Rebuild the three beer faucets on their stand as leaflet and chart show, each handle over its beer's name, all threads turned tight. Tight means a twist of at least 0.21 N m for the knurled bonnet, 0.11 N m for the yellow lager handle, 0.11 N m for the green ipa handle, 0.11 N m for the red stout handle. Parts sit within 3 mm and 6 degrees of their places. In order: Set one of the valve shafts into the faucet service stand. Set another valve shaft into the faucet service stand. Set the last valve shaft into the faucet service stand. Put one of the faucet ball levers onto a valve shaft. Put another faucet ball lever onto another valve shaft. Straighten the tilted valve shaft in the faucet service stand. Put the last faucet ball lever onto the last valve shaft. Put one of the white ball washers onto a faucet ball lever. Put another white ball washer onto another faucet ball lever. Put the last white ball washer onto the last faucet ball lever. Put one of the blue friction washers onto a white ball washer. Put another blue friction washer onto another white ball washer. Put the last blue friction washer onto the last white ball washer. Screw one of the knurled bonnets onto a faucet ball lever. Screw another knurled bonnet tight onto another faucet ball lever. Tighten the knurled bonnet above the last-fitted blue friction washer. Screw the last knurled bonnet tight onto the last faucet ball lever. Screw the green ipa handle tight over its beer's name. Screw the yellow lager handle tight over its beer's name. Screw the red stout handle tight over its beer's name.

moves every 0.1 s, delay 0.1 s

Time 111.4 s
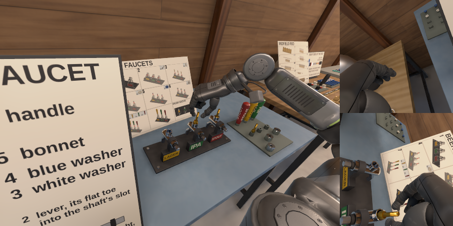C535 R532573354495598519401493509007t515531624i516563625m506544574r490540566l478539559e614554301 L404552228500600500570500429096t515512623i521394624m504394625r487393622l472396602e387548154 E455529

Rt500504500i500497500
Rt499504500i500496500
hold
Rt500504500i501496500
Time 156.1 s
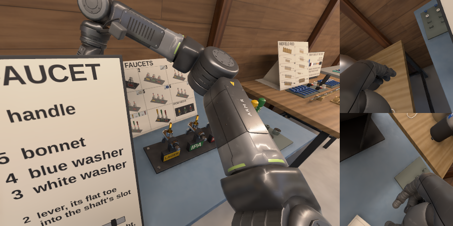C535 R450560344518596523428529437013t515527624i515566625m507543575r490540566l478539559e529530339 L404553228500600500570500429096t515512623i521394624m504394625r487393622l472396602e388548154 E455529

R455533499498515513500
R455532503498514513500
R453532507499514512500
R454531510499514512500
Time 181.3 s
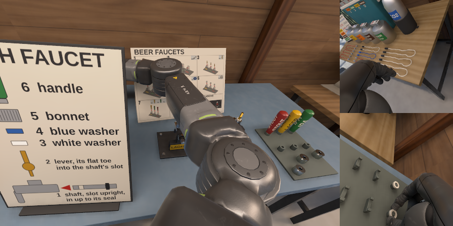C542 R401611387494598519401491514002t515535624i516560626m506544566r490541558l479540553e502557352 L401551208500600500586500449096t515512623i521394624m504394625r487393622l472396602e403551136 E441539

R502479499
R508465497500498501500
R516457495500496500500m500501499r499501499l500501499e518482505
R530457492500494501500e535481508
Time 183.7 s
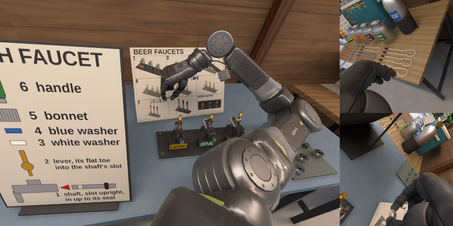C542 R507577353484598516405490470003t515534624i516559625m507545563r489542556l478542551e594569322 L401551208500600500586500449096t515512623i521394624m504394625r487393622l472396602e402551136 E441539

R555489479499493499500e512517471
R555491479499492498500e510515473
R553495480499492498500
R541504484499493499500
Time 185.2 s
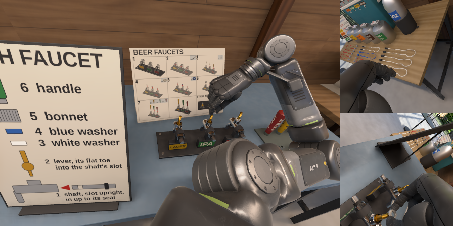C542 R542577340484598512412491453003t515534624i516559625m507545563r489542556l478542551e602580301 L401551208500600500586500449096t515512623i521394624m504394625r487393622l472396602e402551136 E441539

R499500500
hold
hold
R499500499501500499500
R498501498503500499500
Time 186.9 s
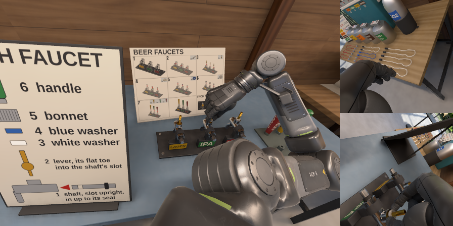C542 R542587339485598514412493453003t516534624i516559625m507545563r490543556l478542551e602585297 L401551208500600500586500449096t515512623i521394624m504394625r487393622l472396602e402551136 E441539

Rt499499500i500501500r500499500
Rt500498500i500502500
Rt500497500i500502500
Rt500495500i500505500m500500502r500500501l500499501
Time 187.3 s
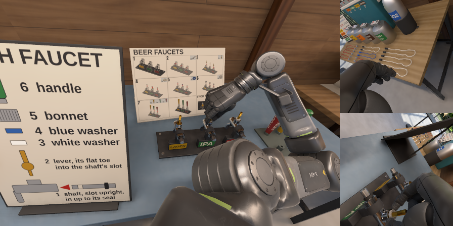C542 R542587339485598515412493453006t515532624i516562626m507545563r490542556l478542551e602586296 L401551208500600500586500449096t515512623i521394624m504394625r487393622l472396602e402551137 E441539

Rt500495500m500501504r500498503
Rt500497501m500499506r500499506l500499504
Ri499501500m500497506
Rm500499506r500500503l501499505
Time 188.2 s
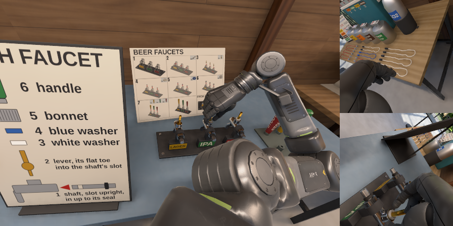C542 R542587339485598515412493453013t515527625i515566626m507543573r490540564l479539559e602586296 L401551208500600500586500449096t515512623i521394624m504394625r487393622l472396602e402551137 E441539

R499494501
R499485501
R497475501m500500501
R495468500m500500499
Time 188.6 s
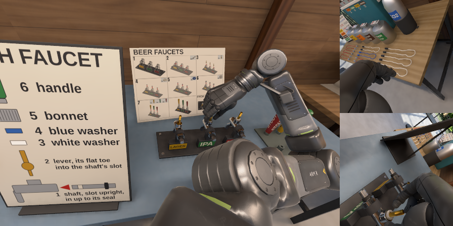C542 R542584339484598515412493453013t515527625i515567626m506544575r490540566l478539559e602584297 L401551208500600500586500449096t515512623i521394624m504394625r487393622l472396602e402551136 E441539

R484467502501501500500
R467470504501502502500e493484530
R451477507500502503500e489484536 Le499501502
R443486509499502504500e486485536
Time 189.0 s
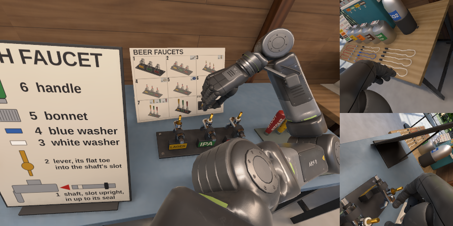C542 R536572340484597516411493454013t515527625i515566626m506544574r490540566l478539559e601577306 L401551208500600500586500449096t515512623i521394624m504394625r487393622l472396602e402551137 E441539

R441494511499502504500
R441498511500503505500
R440502511500503505500
R440503513500503505500e482486530
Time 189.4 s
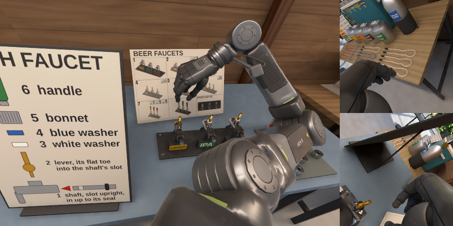C542 R513569344480597515411488457013t515527625i515566626m506544574r490540566l478539559e595571320 L400552208500600500586500449096t515512623i521394624m504394625r487393622l472396602e402552136 E441539

R441504514500503505500e477486531
R441505515500503505500
R441505516500503505500
R443507517500504505500
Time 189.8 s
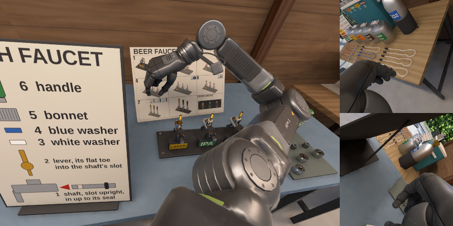C542 R490569349475596515410482460013t515527625i515566626m506544574r490540566l478539559e587563332 L401550208500600500586500449096t515512623i521394624m504394625r487393622l472396602e402551137 E441539

R443507518501504504500
R443507519501504504500
R442507519501504503500
R443509520501505503500
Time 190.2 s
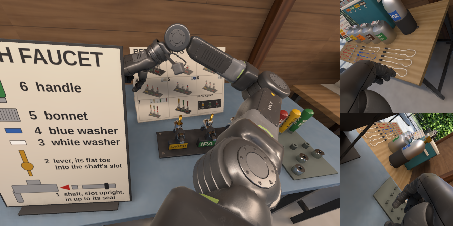C542 R467572355471594516409478465013t515527625i515566626m506544574r490540566l478539559e573557344 L401550208500600500586500449096t515512623i521394624m504394625r487393622l472396602e402551137 E441539

R443509521502505502500
R444509522502505501500e454489519
R444509522502505500500e451486517
R445509522503506500500
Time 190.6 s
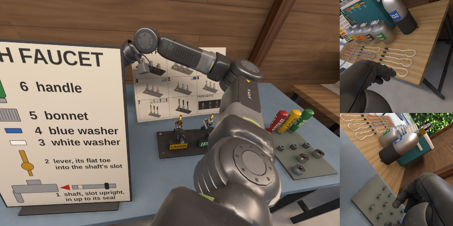C542 R445576363470594518408476470013t515527625i515566626m506544574r490540566l478539559e555553352 L401551208500600500586500449096t515512623i521394624m504394625r487393622l472396602e402551137 E441539

R446511523504506499500
R446512523504506498500
R446514523504507497500
R446516522505507496500
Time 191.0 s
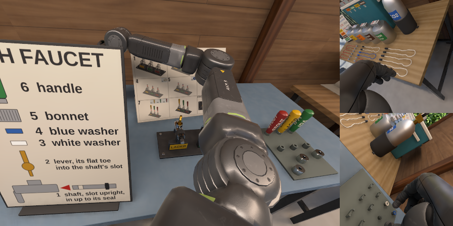C542 R423580372473594523405479476013t515527625i515566626m506544574r490540566l478539559e534549357 L401551208500600500586500449096t515512623i521394624m504394625r487393622l472396602e402551137 E441539

R447519521505507495500e437498494
R448523520506507495500e436499489
R451528518506507495500e439504484
R455534515506506496500e440512481
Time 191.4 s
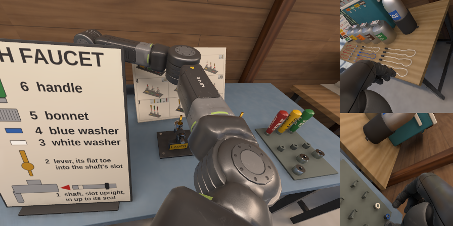C542 R402588380482594530402486484013t515527625i515566626m506544574r490540566l478539559e510548354 L401551208500600500586500449096t515512623i521394624m504394625r487393622l472396602e402551137 E441539

R465537512505505496500e450516480
R478536508504504498500e466517485
R490527505e481513492
R498515503
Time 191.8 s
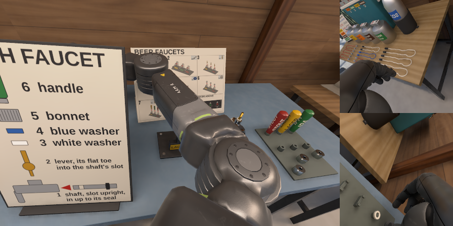C542 R387602384489593536401492490013t515527625i515566626m506544574r490540566l478539559e490554347 L401551208500600500586500449096t515512623i521394624m504394625r487393622l472396602e403551137 E441539

R502503502501501500500
R502498501
hold
R501501500
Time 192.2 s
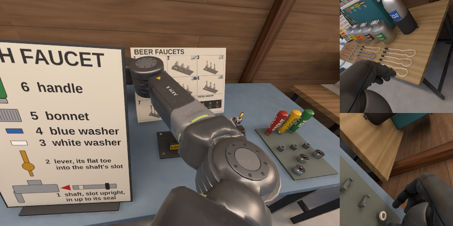C542 R386606385489592537401492491013t515527625i515566626m506544574r490540566l478539559e489555346 L401551208500600500586500449096t515512623i521394624m504394625r487393622l472396602e402551136 E441539

R502505501
R503510502
R503512502
R502511500
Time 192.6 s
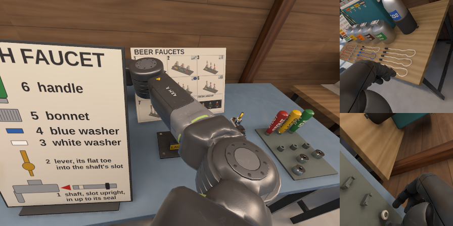C542 R387608385490592537401492491013t515527625i515566626m506544574r490540566l478539559e489556346 L401551208500600500586500449096t515512623i521394624m504394625r487393622l472396602e402551137 E441539

R502507499
hold
R501499500
Rt500505500i500496500
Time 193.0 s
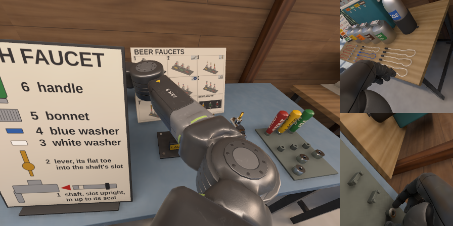C542 R387611385490592537401492491013t515527625i515566626m506544574r490540566l478539559e489558346 L401551208500600500586500449096t515512623i521394624m504394625r487393622l472396602e402551137 E441539

Rt500507500i500494500
Rt500507500i500494500
Rt500506500i501493500
Rt500506499i500499499
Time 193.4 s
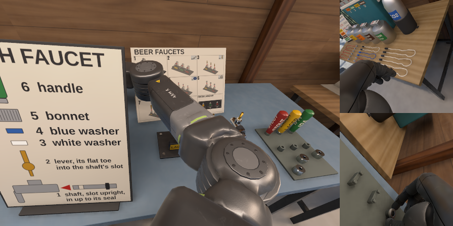C542 R387611385489592537401492491005t515533625i515562626m506544574r490540566l478539559e489558346 L401551208500600500586500449096t515512623i521394624m504394625r487393622l472396602e402551137 E441539

Rt500503499i501495499
Rt501507497i502491497m500500499r500500499l501500499
Rt501510496i502487496m500500497r500500497l501500497
Rt501512496i502485495
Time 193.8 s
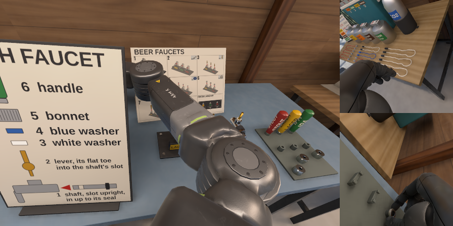C542 R387611385489592537401492491002t515535625i516561626m506544574r490540566l479539559e489558346 L401551208500600500586500449096t515512623i521394624m504394625r487393622l472396602e402551137 E441539

Rm500500497r500500497l501500497
Ri502487496m500500497r500500497
Rm500500497l501501498
Rm500500497r500500497l500500498
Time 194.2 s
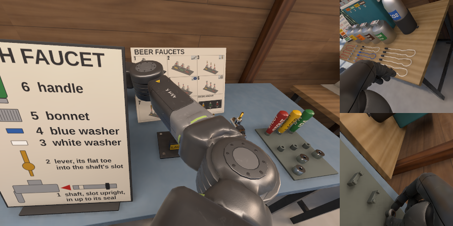C542 R387611385489592537401492491002t515536624i516560626m506544570r490540562l479539555e489558346 L401551208500600500586500449096t515512623i521394624m504394625r487393622l472396602e403551137 E441539

hold
Rt502511497m500500497r500501497l500500498
hold
R503498499m500500497r500501498l500501499
hold
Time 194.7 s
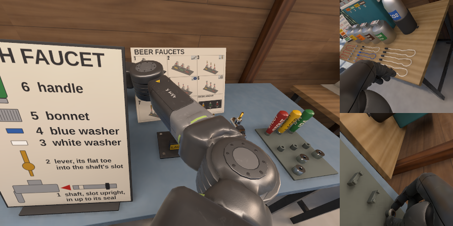C542 R387611385489592537401492491002t515536624i516560626m506544566r490541558l479540552e489558346 L401551208500600500586500449096t515512623i521394624m504394625r487393622l472396602e403551137 E441539

Rm500500497r500501499l500501499
hold
hold
R502490499i502486495m500501500r499501499l500501499
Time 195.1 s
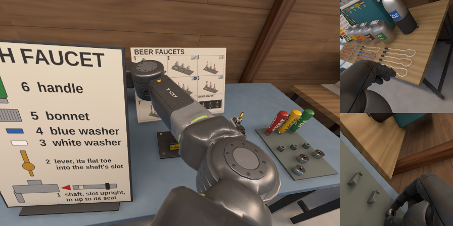C542 R387611385489592537401492491001t515536624i516561626m506545563r490542557l478541551e489558347 L401551208500600500586500449096t515512623i521394624m504394625r487393622l472396602e403551136 E441539

R504480499500499500500
R513468497499496501500
R524465493499493500500
R539469489498491500500e546484518
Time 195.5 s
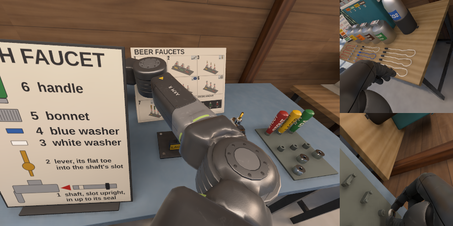C542 R389605385489592536401492489002t515535625i516560626m506545563r490543556l478542551e492555348 L401551208500600500586500449096t515512623i521394624m504394625r487393622l472396602e403551136 E441539

R550479483498490500500e555489519
R557488480497489500500e563495516
R558492478497489499500
R557492478497489499500
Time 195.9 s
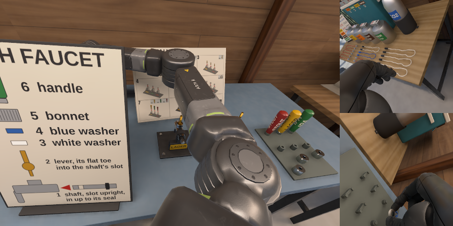C542 R406596379484593533403491477002t515535625i516560626m506545563r490543556l478542551e513551355 L401551208500600500586500449096t515512623i521394624m504394625r487393622l472396602e402551136 E441539

R557492477498489500500
R557491476498490500500
R556491475498491500500
R556489475499491500500
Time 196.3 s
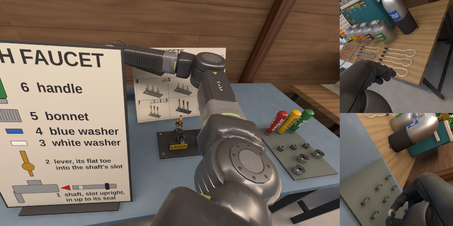C542 R428593370479594528407490463002t515535625i516560626m506545563r490543556l478542551e536552357 L401551208500600500586500449096t515512623i521394624m504394625r487393622l472396602e402551136 E441539

R555488475499491500500
R554486476500491499500
R555486476500491499500
R555485476500492500500
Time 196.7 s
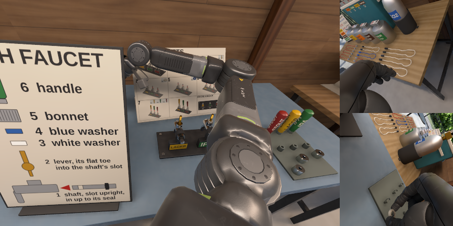C542 R449588361476594526413490453002t515535625i516560626m506545563r490543556l478542551e557554352 L401551208500600500586500449096t515512623i521394624m504394625r487393622l472396602e402551137 E441539

R555484476500492500500
R554483477500492500500e543512474
R554483478500492499500e538515473
R553484478500493499500e535517471
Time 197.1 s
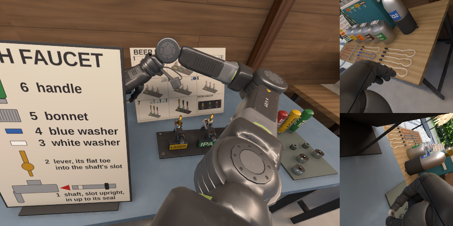C542 R471582352472593524418490443002t515535625i516560626m506545563r490543556l478542551e575557342 L401551208500600500586500449096t515512623i521394624m504394625r487393622l472396602e402551137 E441539

R553483478501493500500e533517468
R554485478501493500500e530518467
R555485479501493499500e526520467
R555489480500493499500
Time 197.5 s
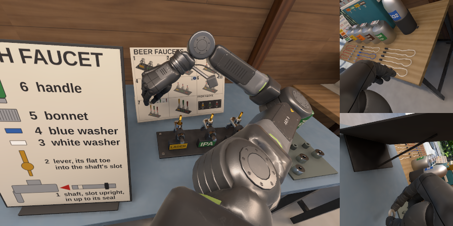C542 R492576344469592523424491436002t515535625i516560626m506545563r490543556l478542551e589564330 L401551208500600500586500449096t515512623i521394624m504394625r487393622l472396602e402551137 E441539

R552494481500492499500
R542505485500493499500
R528512490500495499500
R514512495500497499500
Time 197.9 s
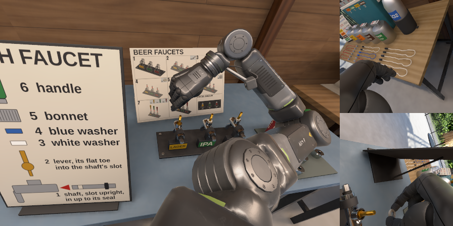C542 R512574336467592521430492429002t515535625i516560626m506545563r490543556l478542551e598572316 L401551208500600500586500449096t515512623i521394624m504394625r487393622l472396602e401551137 E441539

hold
hold
hold
hold
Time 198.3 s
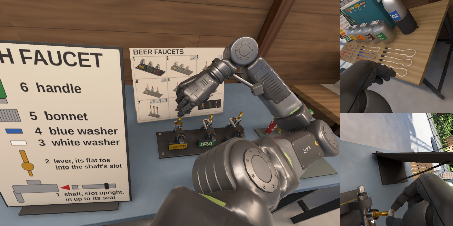C542 R516577335467592521432492427002t515535625i516560626m506545563r490543556l478542551e600574312 L401551208500600500586500449096t515512623i521394624m504394625r487393622l472396602e401551137 E441539

R499499500
hold
R497500501
hold
R497500501
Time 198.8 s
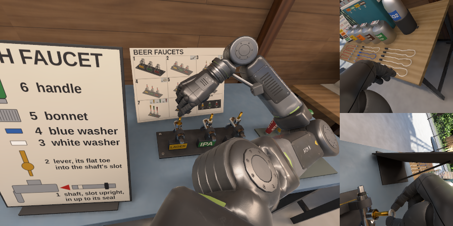C542 R516577335468592521432492427002t515535625i516560626m506545563r490543556l478542551e600574312 L401551208500600500586500449096t515512623i521394624m504394625r487393622l472396602e401551137 E441539

hold
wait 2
R498500499502500498500
R497500498504500497500
R496501498504500496500
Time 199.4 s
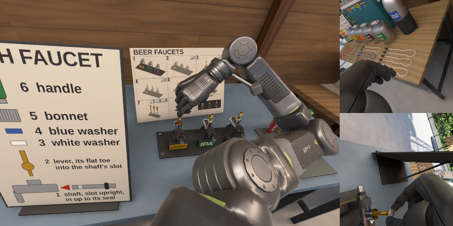C542 R516577335468592521432493427002t515535625i516560626m506545563r490543556l478542551e599574312 L401551208500600500586500449096t515512623i521394624m504394625r487393622l472396602e401551137 E441539

R497503499503500497500
R498507500
R499511500
R499513500e500506495
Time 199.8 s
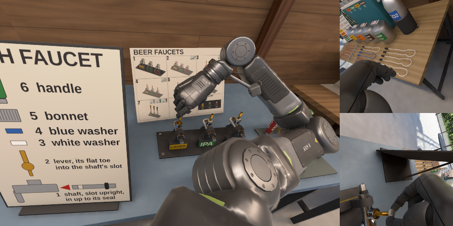C542 R515579335472593525432499427002t515535625i516560626m506545563r490543556l478542551e600573313 L401551208500600500586500449096t515512623i521394624m504394625r487393622l472396602e402551137 E441539

R498513500
R498514500
R499514500t500509497i501491497
R499509500t500503499i500497499
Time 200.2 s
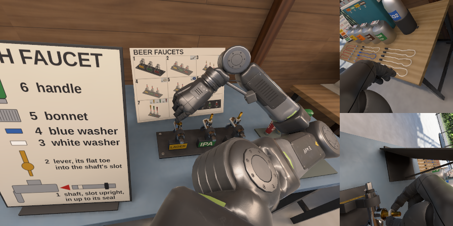C542 R515584335472593525432499427002t515535625i516560626m506545563r490543556l478542551e600575310 L401551208500600500586500449096t515512623i521394624m504394625r487393622l472396602e401551137 E441539

Rt500499500i500501500
Ri500501500
Rt501498500i500501500
Rt501498500i500502500
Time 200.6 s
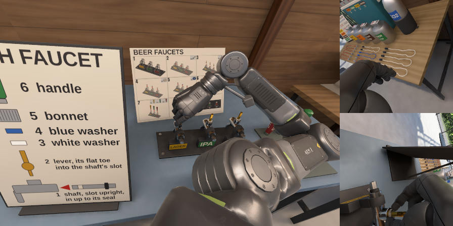C542 R515587335472592525432499427005t515533625i515561626m506545563r490543556l478542551e601575309 L401551208500600500586500449096t515512623i521394624m504394625r487393622l472396602e401551137 E441539

Rt500494500i499505500m500499501r500499501l500499501
Rm500500502r501497503
Rm500499504r500498506l500499504
Rm500499508l501499503
